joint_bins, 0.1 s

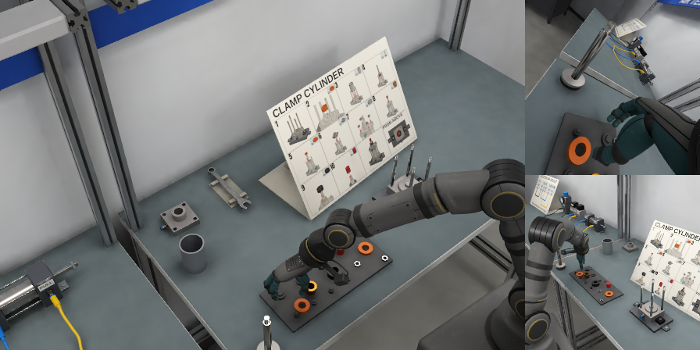R joints -18 22 28 104 7 21 -27, 395 367 51, 0 0 -100, 47 88 0, 44, tips 13 11 105, 20 67 106, 5 68 105. Torso joints 511. Base. Camera -229 800 1220, 59 -36 -72, -55 -84 -3

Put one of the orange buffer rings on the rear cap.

113 121 114 132 119 126 152 140 128 128 128 128 128 128 128 128 128 128 128 128 128
